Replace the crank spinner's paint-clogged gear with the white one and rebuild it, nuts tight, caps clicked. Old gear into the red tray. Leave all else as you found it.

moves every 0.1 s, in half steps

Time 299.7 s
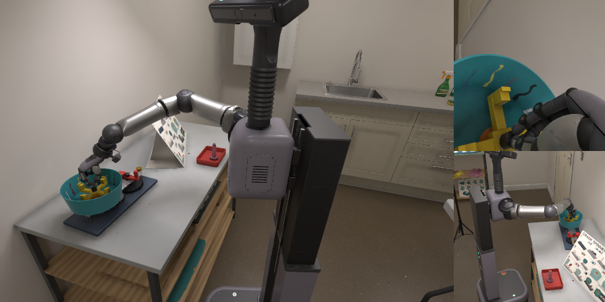C528 R386634434500600500409500459002t513532604i520547606m505546605r491534553e465571487

Ri500512500m500513500
hold
hold
R501498496
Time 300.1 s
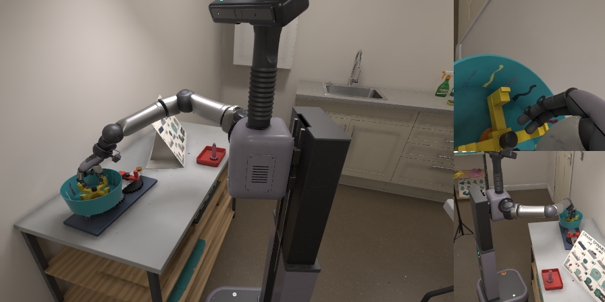C528 R386634434500600500409500459027t513520604i520559606m505559605r491533555e465571487

hold
hold
R501506498
R502522499
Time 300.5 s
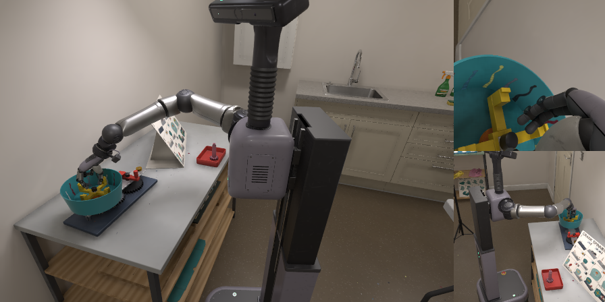C528 R385634434500600500409500459028t513519604i520559606m505559605r491533555e465571487

R502528499t500504500i500494500m500495500
hold
R501508498t500504500i500494499m500495500
Rt500504500i499493499m500495500
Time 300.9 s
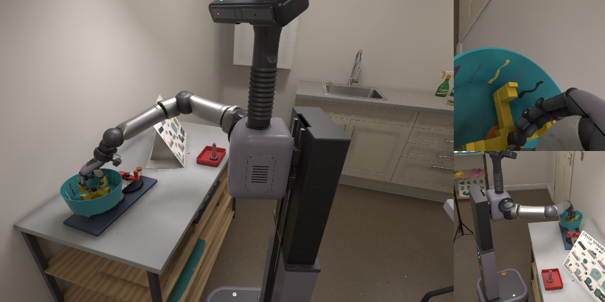C528 R386638434500600500409500459018t513523604i520553605m505554605r491533555e465573486

Rm500495500
Rt499503500i500501500m500495500
Rt499503500m500499500
Rt500502499i500498499m500498499
Rt501507498i499494499m500496498r500501498
Rt501506498r500500497
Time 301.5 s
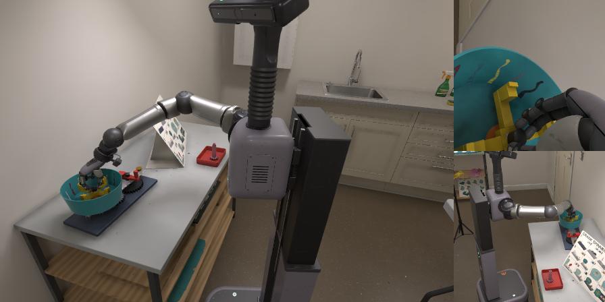C528 R385638434500600500409500459013t513526604i520552605m506551606r491534555e465573486

R502496499t501507498m499494498
R502494499t501509497i499494498m499494497r500500498
R502492499t501510497r500500498
Rt501510497i499493498m500493497r500500498
Rt501512496r500500498
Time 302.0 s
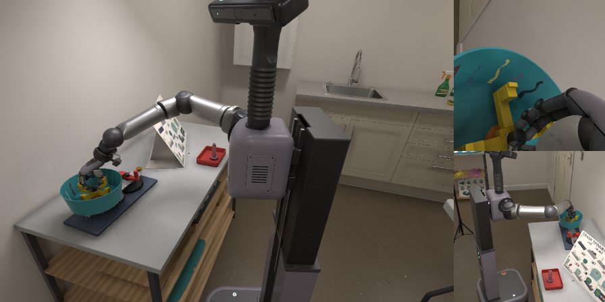C528 R385638434500600500409500459011t513527604i520551605m505550605r491534551e465573486

Rt501514496i498492498m500492497r500500498
Rt501514495i498492497r500501498
Rt501515495i498491497m500491496r500501498
Rt501511497i499493498m500493497
Rt500504499i500498499m500498499r500499500
Rt500499500i500501500m499501500r500499501
Rt500498500i500503500m499502500
